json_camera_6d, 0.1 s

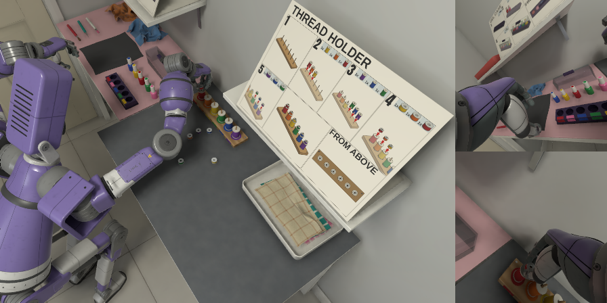R -112 -273 1392, 2 54 84, 69 -62 38, 12, tips 14 32 125, 21 58 125, 4 60 125, -13 53 122. L -598 -351 1302, 16 28 95, -44 88 -18, 40, tips 15 -19 124, 21 -74 126, 4 -74 125, -13 -74 122. Base. Camera 1081, 0 -56 -83
{"right": {"position": [-0.112, -0.273, 1.392], "rotation": [-0.726, -0.568, 0.387, 0.687, -0.619, 0.380], "gripper": 0.012, "thumb": [0.014, 0.032, 0.125], "index": [0.021, 0.058, 0.125], "middle": [0.004, 0.060, 0.125], "ring": [-0.013, 0.053, 0.122]}, "left": {"position": [-0.598, -0.351, 1.302], "rotation": [0.883, 0.388, -0.263, -0.441, 0.879, -0.183], "gripper": 0.040, "thumb": [0.015, -0.019, 0.124], "index": [0.021, -0.074, 0.126], "middle": [0.004, -0.074, 0.125], "ring": [-0.013, -0.074, 0.122]}, "base": [0.000, 0.000, 0.000]}

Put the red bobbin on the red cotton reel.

{"right": {"position": [-0.112, -0.272, 1.393], "rotation": [-0.726, -0.568, 0.387, 0.687, -0.619, 0.380], "gripper": 0.000, "thumb": [0.015, 0.041, 0.122], "index": [0.020, 0.052, 0.123], "middle": [0.004, 0.056, 0.124], "ring": [-0.013, 0.053, 0.122]}, "left": {"position": [-0.598, -0.351, 1.302], "rotation": [0.883, 0.388, -0.263, -0.441, 0.879, -0.183], "gripper": 0.040, "thumb": [0.015, -0.020, 0.124], "index": [0.021, -0.073, 0.125], "middle": [0.004, -0.074, 0.125], "ring": [-0.013, -0.074, 0.122]}, "base": [0.000, 0.000, 0.000]}
